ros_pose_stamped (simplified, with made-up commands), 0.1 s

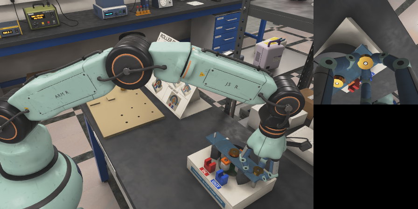R 403 -534 136, 0 0 -100, -100 -1 0, 23, tips 0 -20 146, 16 11 146, -16 10 146. Base. Camera -112 -650 691, 58 58 -58, 70 -72 -3
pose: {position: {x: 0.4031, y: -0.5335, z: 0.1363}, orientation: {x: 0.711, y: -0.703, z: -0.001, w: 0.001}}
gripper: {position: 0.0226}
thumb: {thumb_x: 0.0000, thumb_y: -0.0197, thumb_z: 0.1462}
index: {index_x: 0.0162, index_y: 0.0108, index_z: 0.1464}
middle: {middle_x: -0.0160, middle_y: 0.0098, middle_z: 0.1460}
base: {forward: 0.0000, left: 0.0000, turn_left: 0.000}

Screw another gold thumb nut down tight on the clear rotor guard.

pose: {position: {x: 0.4042, y: -0.5337, z: 0.1373}, orientation: {x: 0.520, y: -0.854, z: 0.003, w: -0.002}}
gripper: {position: 0.0082}
thumb: {thumb_x: 0.0000, thumb_y: -0.0137, thumb_z: 0.1442}
index: {index_x: 0.0092, index_y: 0.0058, index_z: 0.1434}
middle: {middle_x: -0.0100, middle_y: 0.0048, middle_z: 0.1431}
base: {forward: 0.0000, left: 0.0001, turn_left: 0.000}
